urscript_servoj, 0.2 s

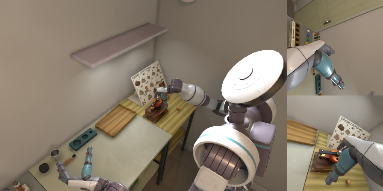R joints 37 41 -21 126 21 -100 52, 618 -280 996, 1 0 -100, 94 -33 0, 86, tips 22 -14 152, 22 131 152, 9 54 93. L joints 15 20 48 134 49 -66 97, 540 543 1252, 88 -47 11, -47 -80 36, 119, tips 21 14 152, 30 -130 154, 6 -130 154. Torso joints 529. Base. Camera 38 754 2001, 46 -63 -63, -79 -62 4
servoj([0.6424, 0.7078, -0.3621, 2.1976, 0.3636, -1.7534, 0.9019]) # right
rq_move(71) # right
set_thumb([0.022, -0.014, 0.152]) # right
set_index([0.022, 0.131, 0.152]) # right
set_middle([0.009, 0.054, 0.093]) # right
servoj([0.2679, 0.3487, 0.8384, 2.3330, 0.8578, -1.1579, 1.6961]) # left
rq_move(0) # left
set_thumb([0.021, 0.014, 0.152]) # left
set_index([0.030, -0.130, 0.154]) # left
set_middle([0.006, -0.130, 0.154]) # left
set_torso([0.529])
set_base([0.000, 0.000, 0.0000])

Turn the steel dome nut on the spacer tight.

servoj([0.6400, 0.7118, -0.3567, 2.1947, 0.3667, -1.7479, 0.8991]) # right
rq_move(72) # right
set_index([0.022, 0.130, 0.152]) # right
set_middle([0.009, 0.054, 0.092]) # right
set_base([0.000, 0.000, 0.0002])
